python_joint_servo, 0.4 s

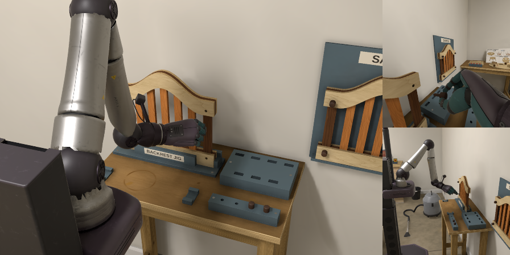R joints -14 46 -6 128 57 -67 41, 526 -101 1019, 75 -20 -63, 9 -91 40, 6, tips 15 31 124, 16 59 125, 7 45 65, -10 42 58, -22 41 53. Torso joints 784. Base. Camera -539 -475 1761, 79 29 -54, 34 -94 -2
arm.servo_j([-0.237, 0.806, -0.113, 2.226, 1.003, -1.176, 0.717])
arm.gripper.move(0.006)
arm.move_thumb(0.015, 0.031, 0.124)
arm.move_index(0.016, 0.059, 0.125)
arm.move_middle(0.007, 0.045, 0.065)
arm.move_ring(-0.010, 0.042, 0.058)
arm.move_little(-0.022, 0.041, 0.053)
torso.move(0.784)
base.move(0.000, 0.000, 0.000)

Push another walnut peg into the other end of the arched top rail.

arm.servo_j([-0.249, 0.860, -0.075, 2.056, 1.112, -1.221, 0.767])
arm.gripper.move(0.000)
arm.move_thumb(0.016, 0.035, 0.123)
arm.move_index(0.017, 0.054, 0.124)
arm.move_middle(0.007, 0.044, 0.066)
arm.move_ring(-0.010, 0.042, 0.059)
arm.move_little(-0.022, 0.040, 0.053)
